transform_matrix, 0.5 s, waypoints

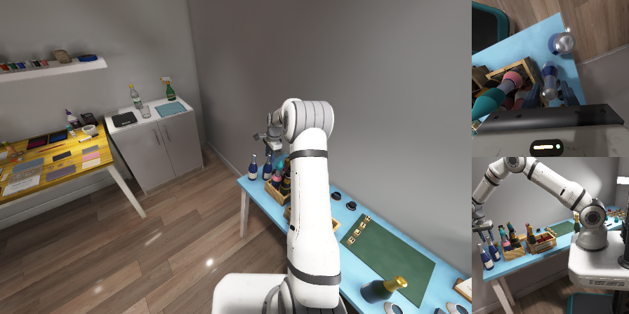R 693 -18 168, 0 0 -100, 94 34 0, 43. Base. Head 1 42. Camera 8 151 775, 75 1 -66, 2 -100 0
matrix: -0.337 0.941 0.001 0.693 0.941 0.337 -0.001 -0.018 -0.002 0.001 -1.000 0.168; gripper: 0.043
base: 0.000 0.000 0.000
head: 0.015 0.726

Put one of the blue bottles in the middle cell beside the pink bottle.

matrix: -0.337 0.942 0.001 0.694 0.942 0.337 -0.001 -0.018 -0.002 0.001 -1.000 0.168; gripper: 0.000
base: 0.001 0.000 0.000
